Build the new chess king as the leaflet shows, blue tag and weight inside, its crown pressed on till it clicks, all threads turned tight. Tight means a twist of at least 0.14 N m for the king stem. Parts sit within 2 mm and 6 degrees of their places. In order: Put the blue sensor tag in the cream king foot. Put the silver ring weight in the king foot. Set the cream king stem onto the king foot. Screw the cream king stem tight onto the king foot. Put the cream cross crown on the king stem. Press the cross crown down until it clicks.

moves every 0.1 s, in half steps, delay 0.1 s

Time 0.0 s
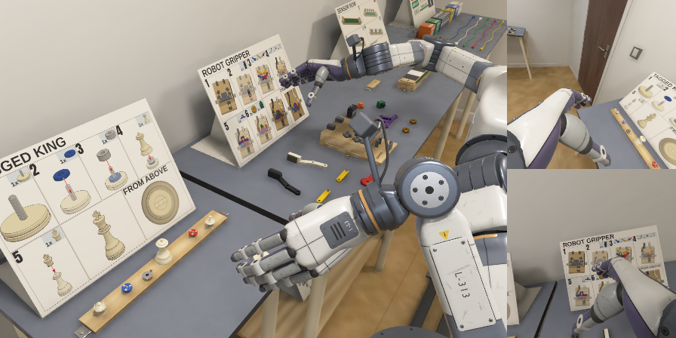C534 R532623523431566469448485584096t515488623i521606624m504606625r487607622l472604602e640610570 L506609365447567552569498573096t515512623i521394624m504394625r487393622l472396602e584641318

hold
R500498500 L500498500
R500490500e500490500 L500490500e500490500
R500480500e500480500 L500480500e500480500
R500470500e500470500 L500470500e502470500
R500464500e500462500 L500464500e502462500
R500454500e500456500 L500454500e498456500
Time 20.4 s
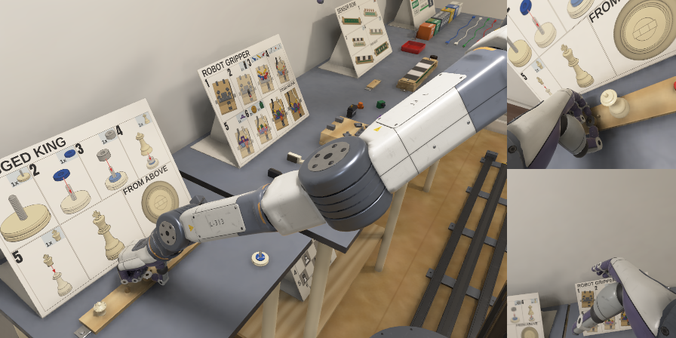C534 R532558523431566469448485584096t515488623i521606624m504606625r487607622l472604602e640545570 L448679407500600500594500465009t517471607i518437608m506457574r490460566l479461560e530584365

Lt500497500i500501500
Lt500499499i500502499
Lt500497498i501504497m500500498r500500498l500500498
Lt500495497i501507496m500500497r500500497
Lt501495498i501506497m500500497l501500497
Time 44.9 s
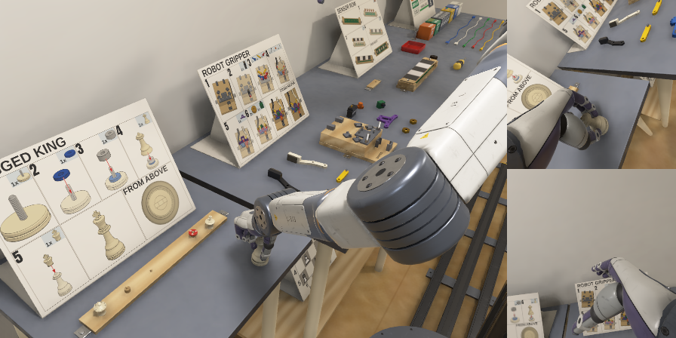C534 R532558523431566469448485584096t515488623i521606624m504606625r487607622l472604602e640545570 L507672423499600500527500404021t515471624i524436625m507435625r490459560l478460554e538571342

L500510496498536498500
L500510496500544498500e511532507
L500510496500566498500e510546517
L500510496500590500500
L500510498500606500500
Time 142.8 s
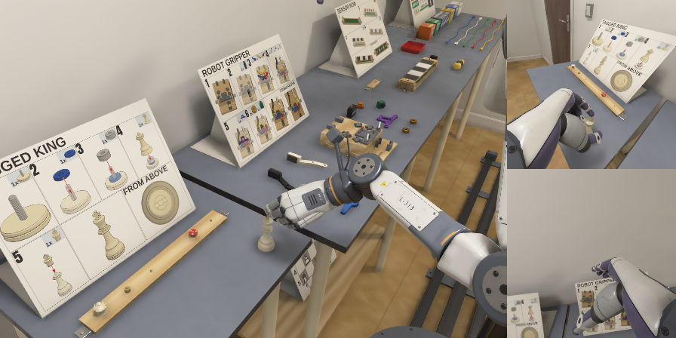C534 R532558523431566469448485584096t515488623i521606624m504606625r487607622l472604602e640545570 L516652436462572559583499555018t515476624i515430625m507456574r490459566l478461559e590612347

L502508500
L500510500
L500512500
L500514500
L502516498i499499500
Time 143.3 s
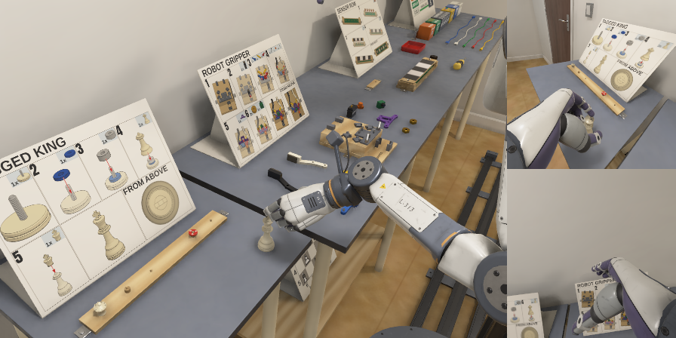C534 R532558523431566469448485584096t515488623i521606624m504606625r487607622l472604602e640545570 L516654436462571559583499555017t515476624i516432625m507456574r490459566l478461559e591612347

L502520498
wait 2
Li497497501
Li497496501
hold
L502512500t500502500i496494501
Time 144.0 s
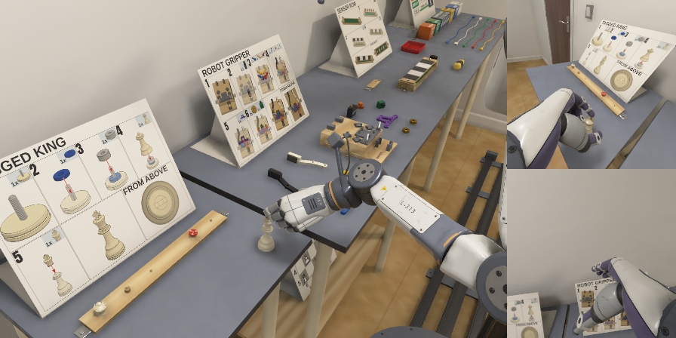C534 R532558523431566469448485584096t515488623i521606624m504606625r487607622l472604602e640545570 L516654436461571559584501555017t515476624i516432625m507456574r490459566l478461559e592612348

L502504500i496493501
L498496496i496493501
L489492491
L480494486e480486486
L476506483
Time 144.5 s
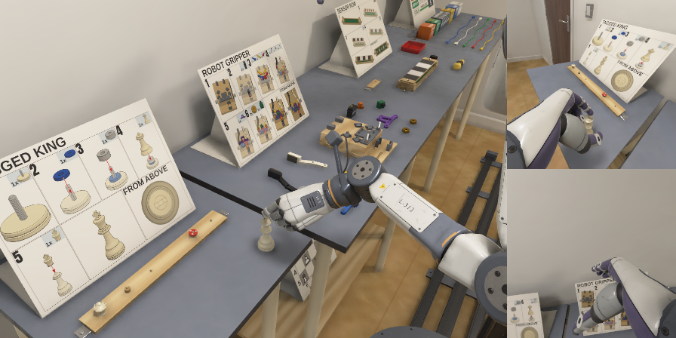C534 R532558523431566469448485584096t515488623i521606624m504606625r487607622l472604602e640545570 L515653435462572558583499555022t515478624i514425626m507456574r490459566l478461559e590611346

L478520484i499500500
L489534491
L500544498i499500500
L504552500i498500500
L506554499
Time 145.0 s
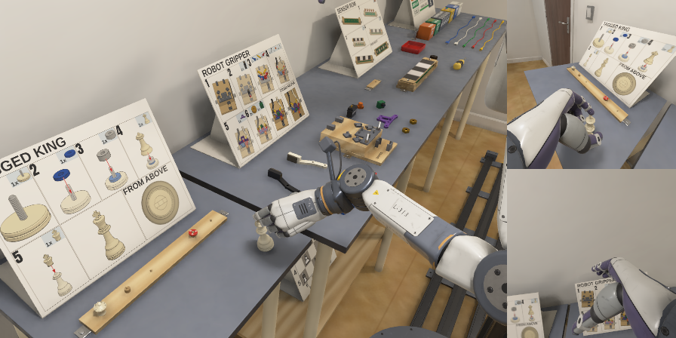C534 R533557523431565469448485584096t515488623i521606624m504606625r487607622l472604602e640545570 L511655433459570559584502555021t515478624i517427626m507456574r490459566l478461559e589611346

L506552497i497500500
Li500502499
Li501502499
hold
hold
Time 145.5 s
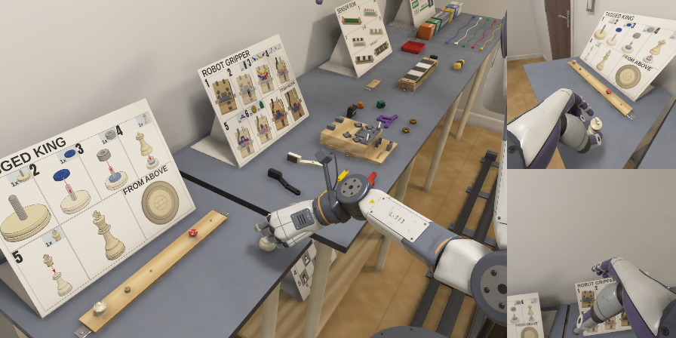C534 R532558523431566469448485584096t515488623i521606624m504606625r487607622l472604602e640545570 L512662433462572559583499555021t515478624i515428625m507456574r490459566l478461559e590612347

hold
L500502504t500490501i500511501
L505502507
Lt500489500i501511500
L504498502t500495499i501506499
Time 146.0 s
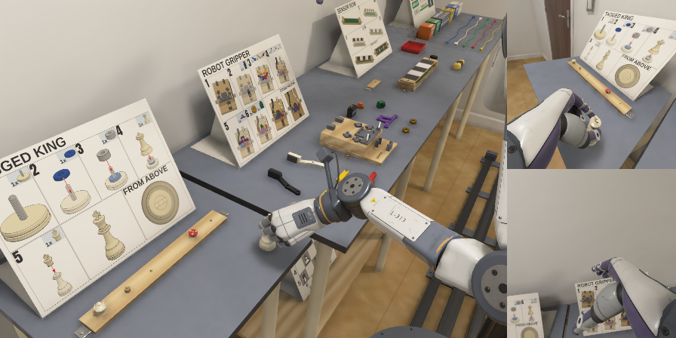C534 R532558523431566469448485584096t515488623i521606624m504606625r487607622l472604602e640545570 L513662434462572559583499555007t515469625i515438626m507456574r490459566l478461559e591612348

L502496500t501498499i501505499
L500496500t501495498i501509497m500500499r500500499l501500499
L498496500t501490497i502512496m500500497r500500497l501500497
L498496500t501488497i502512496
L500496500i502510497m500500497r500500497
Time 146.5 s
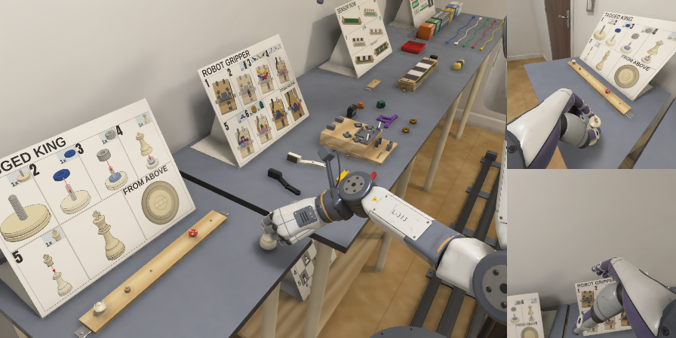C534 R532558523431566469448485584096t515488623i521606624m504606625r487607622l472604602e640545570 L513661434462572559583499555005t515468624i516441625m507456572r490459564l479461557e591612348

Lm500500497r500500497l501500498e493498495
Lm500500497l501499498
Li501511496m500500497r500500497l500500498
Lm500500497r500500497l500500498
hold
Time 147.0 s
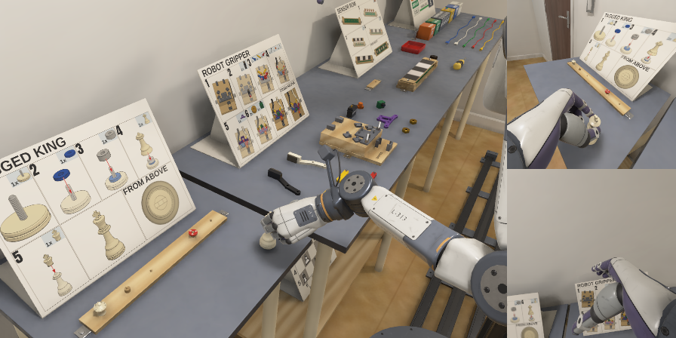C534 R532558523431566469448485584096t515488623i521606624m504606625r487607622l472604602e640545570 L513661434462572559583499555004t515468624i516441625m507456567r490460560l479460554e590612347

Lm500500497r500499497l500499498
hold
L500502500m500500497
L500504500m500499498r499499499l500499499
L500506500
L500506500
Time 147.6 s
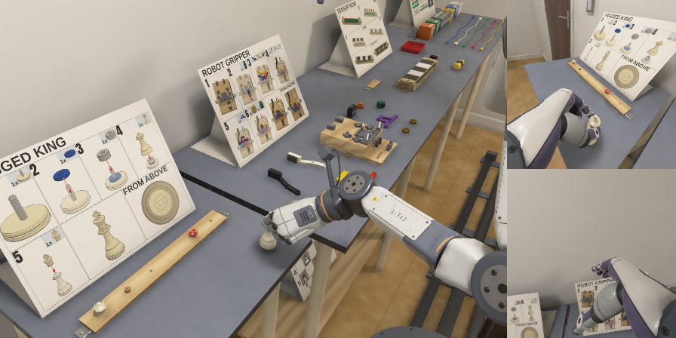C534 R532558523431566469448485584096t515488623i521606624m504606625r487607622l472604602e640545570 L513661434462572559583499555005t515468624i516441625m507455563r490458557l478459551e590612348

Lr500499499
hold
hold
Lt501493498i501507498
Lt500498500i500502500
Lt500502500i500499500
